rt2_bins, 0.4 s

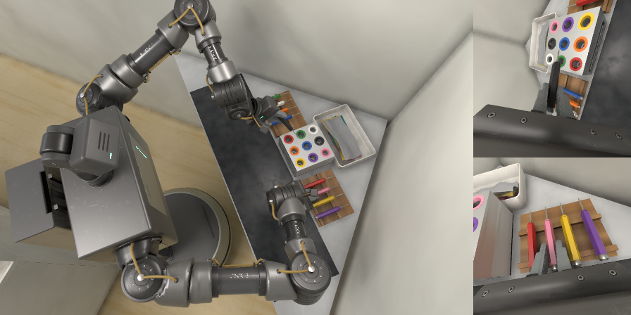R 611 -175 839, 71 -1 -70, 0 -100 1, 16. L 589 92 992, 70 -12 -71, -71 7 -71, 16. Base. Camera 308 -351 1969, 8 35 -93, 93 -37 -6

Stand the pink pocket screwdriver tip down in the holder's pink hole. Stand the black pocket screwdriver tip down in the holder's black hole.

0 128 128 128 128 128 128 231 130 118 136 164 126 84 231 128 128 128
